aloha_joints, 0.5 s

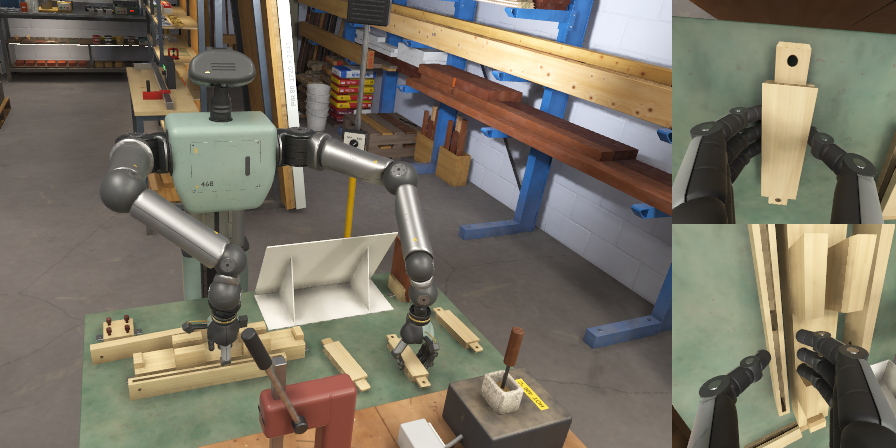R joints 99 11 -123 81 -67 29 -22, 507 -81 98, -29 0 -96, -96 1 29, 30, tips 0 -25 145, 23 22 147, 0 23 147, -23 22 147. L joints 91 43 -127 66 -56 14 -153, 597 430 21, 0 0 -100, 0 -100 0, 43, tips 0 31 145, 23 -29 146, 0 -29 146, -23 -29 146. Torso joints 833. Base. Camera 1631 -262 1033, -83 34 -44, 35 93 7
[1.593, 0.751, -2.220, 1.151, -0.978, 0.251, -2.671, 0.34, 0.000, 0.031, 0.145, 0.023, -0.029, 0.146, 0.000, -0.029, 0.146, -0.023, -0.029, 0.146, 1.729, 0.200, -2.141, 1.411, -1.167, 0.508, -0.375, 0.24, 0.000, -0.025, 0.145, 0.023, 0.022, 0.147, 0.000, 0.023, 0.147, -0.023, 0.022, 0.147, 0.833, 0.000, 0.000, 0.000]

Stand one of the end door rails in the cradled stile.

[1.592, 0.750, -2.220, 1.149, -0.978, 0.254, -2.672, 0.22, 0.000, 0.007, 0.137, 0.023, -0.015, 0.143, 0.000, -0.015, 0.143, -0.023, -0.014, 0.143, 1.711, 0.188, -2.151, 1.381, -1.160, 0.508, -0.389, 0.24, 0.000, -0.025, 0.145, 0.023, 0.023, 0.147, 0.000, 0.023, 0.147, -0.023, 0.023, 0.147, 0.833, 0.000, 0.000, 0.000]
